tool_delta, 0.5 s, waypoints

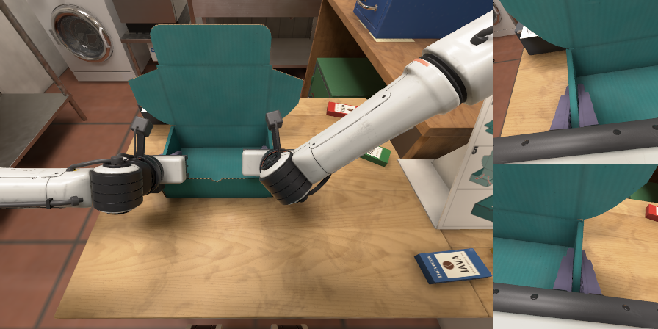R 56 432 388, 0 63 77, 100 1 0, 10. L -184 433 371, -1 64 77, 100 0 1, 9. Base. Head 0 52. Camera 456, 0 78 62, 100 0 0

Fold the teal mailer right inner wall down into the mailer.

R494502505499500502498 L500501501500501500499 B500500500 E500500
